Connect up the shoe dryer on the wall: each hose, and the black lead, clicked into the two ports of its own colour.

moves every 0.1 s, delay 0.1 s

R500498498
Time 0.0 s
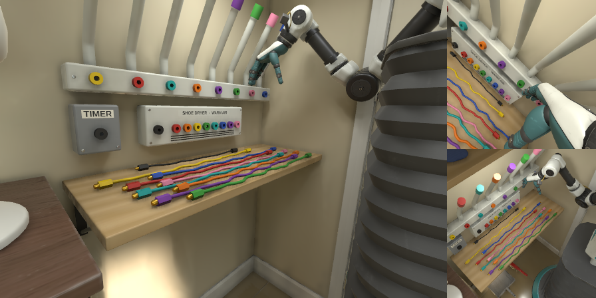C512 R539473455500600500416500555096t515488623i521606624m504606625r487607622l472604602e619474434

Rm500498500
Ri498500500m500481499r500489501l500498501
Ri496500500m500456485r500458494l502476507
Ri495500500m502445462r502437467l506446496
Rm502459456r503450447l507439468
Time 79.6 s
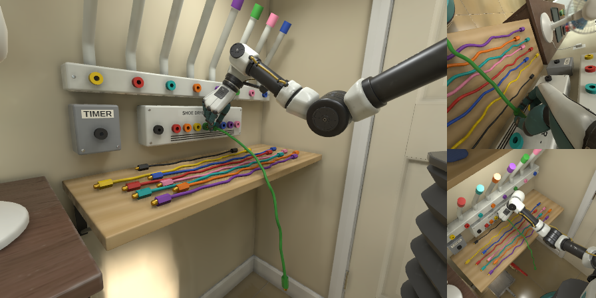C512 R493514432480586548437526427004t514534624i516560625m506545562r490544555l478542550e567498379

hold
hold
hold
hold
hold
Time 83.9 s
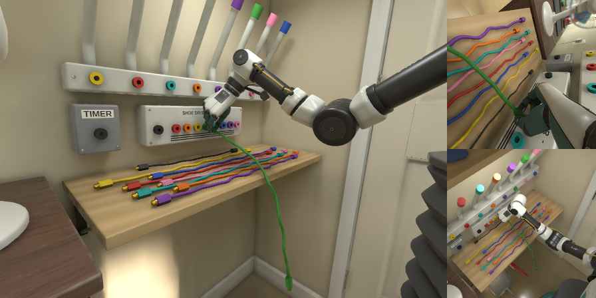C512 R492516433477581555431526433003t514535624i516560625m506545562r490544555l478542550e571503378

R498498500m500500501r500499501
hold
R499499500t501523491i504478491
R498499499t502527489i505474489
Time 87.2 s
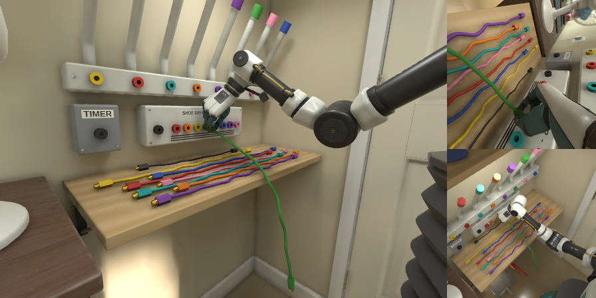C512 R492516433477579557428526435002t515535623i516560625m506545562r490543556l478542550e571504377

Rt502521492i503480492
R499497500t503524490i504476490
R499497500t503528488i505472487
R500498501t504531485i506469484m500500501
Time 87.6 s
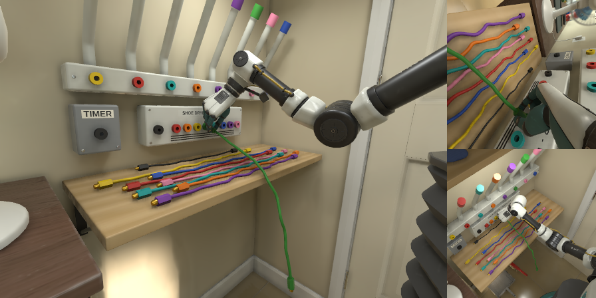C512 R491516433477579557429526435003t515535624i516560626m506545562r490544555l478542550e571503377

R501499500t504535482i506465481
R501499499t505538479i507462478r500499500
R501499498
R501500497
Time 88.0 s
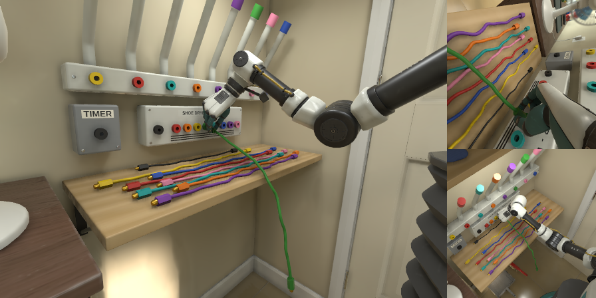C512 R492516433477579557428526435002t515535623i516560625m506545562r490543555l478542550e571504377

R500501497t506537480
R499500498t505531485i506468484r500501500
R499499500t503524490i504475489m500500499r500501499
R498499500t503522492i504478491
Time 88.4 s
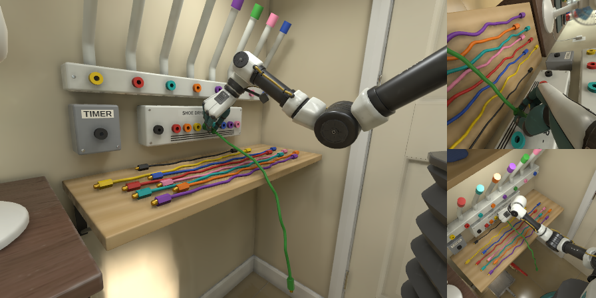C512 R491516433477579557428526435003t516535623i516560625m506545562r490543555l478542550e571504377

R498499501t503526489i504474488
Rt503530486i503471485m500500501r500500501
Rt503534484i504467483
R499497501t504537481i507464480
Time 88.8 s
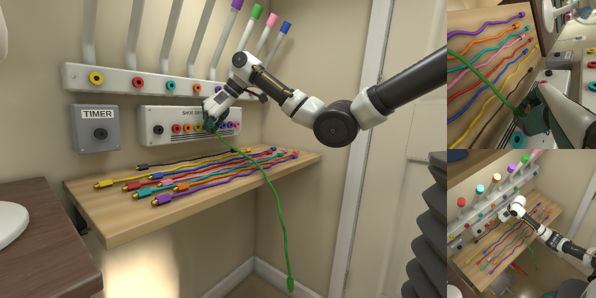C512 R491516433477579557429526435003t517535624i516560625m506545562r490544555l478542550e571504377

R499497502t504538479i508463479
R498497502
R498497502
R498497502
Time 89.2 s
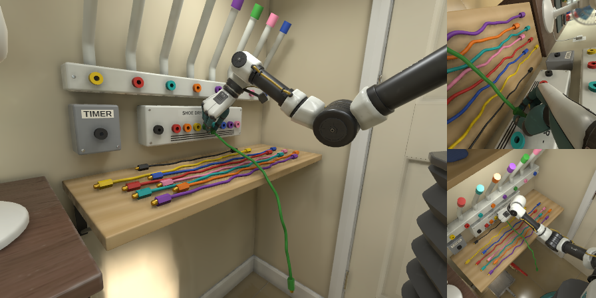C512 R491516433477579557429526435002t518535623i516560625m506545562r490544556l478542550e570503377

hold
R499497502501501501500
R499497501
Rt502537480i508462478
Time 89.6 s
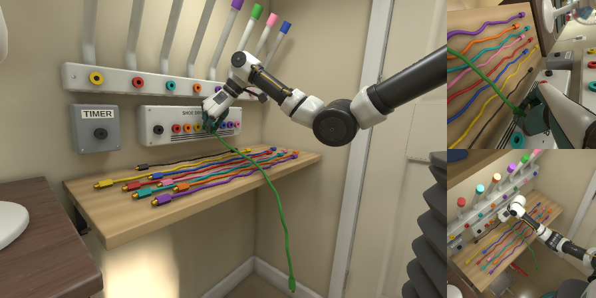C512 R491516433477579557428526435002t518536623i516560625m506545562r490544556l478542550e570503377

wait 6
R499497501
hold
hold
hold
R500497500
R501497500
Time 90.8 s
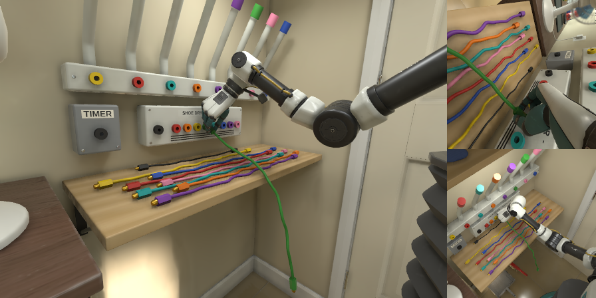C512 R491516433477579557428526436002t518536623i516560625m506545562r490544556l478542550e570504377

R501498500
R500498499
R500497498
hold
